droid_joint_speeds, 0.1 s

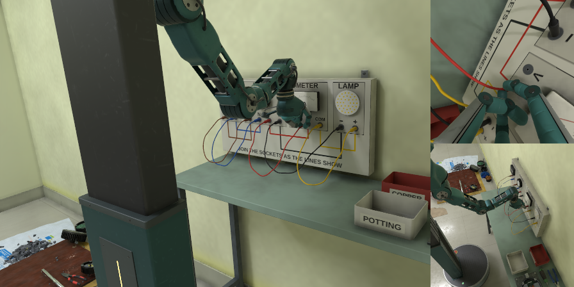R joints 1 32 80 0 -110 3, 649 -15 1037, 67 -5 -74, 74 -5 67, 17, tips 0 29 105, 9 5 153, -9 5 153. Torso joints 824. Base. Camera -543 -621 1357, 73 63 -26, 63 -77 -9

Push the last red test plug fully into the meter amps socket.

[0.00, 0.01, -0.03, 0.00, 0.02, 0.00, 0.99, 0.000, 0.000, 0.000, 0.000, 0.000, 0.000, 0.000, 0.000, 0.000, 0.000, 0.000, 0.000, 0.00]
